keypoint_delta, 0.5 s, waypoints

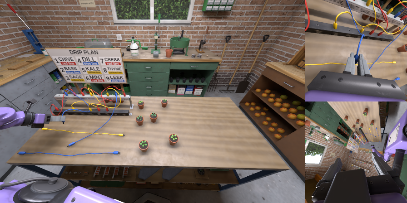R 422 49 72, -65 51 56, -37 44 -82, 94. L -549 489 385, 37 74 56, 93 -28 -25, 14. Base. Head 15 42. Camera 610, 0 67 74, 100 0 0

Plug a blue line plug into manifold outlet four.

R500500500500500501500500501 L511574546463408585486392579 B500500500
